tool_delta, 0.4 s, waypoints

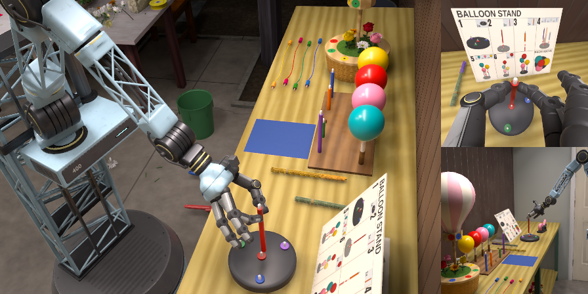R -9 861 721, 69 60 -40, -50 -1 -87, 6, tips 0 -17 175, 30 94 176, 0 13 177, -30 94 176. Base. Camera 1890, -8 66 75, 99 12 0

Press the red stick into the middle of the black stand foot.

R480498507500500500494t500526486i500500500m500459475r500500500 B500500500
